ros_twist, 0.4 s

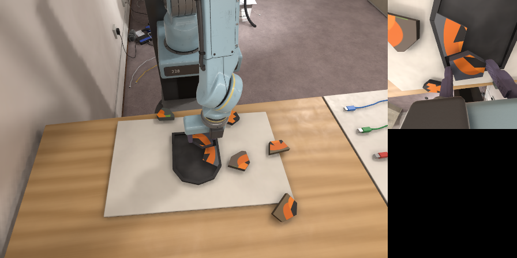R 516 35 59, 0 -1 -100, 1 -100 1, 57. Base. Camera 812 -50 575, -53 6 -84, 12 99 -1

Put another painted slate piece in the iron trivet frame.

twist: {linear: {x: -0.010, y: 0.024, z: -0.009}, angular: {x: 0.00, y: 0.00, z: -0.14}}
gripper: {position: 0.047}
cmd_vel: {linear: {x: 0.000, y: 0.000}, angular: {z: 0.000}}
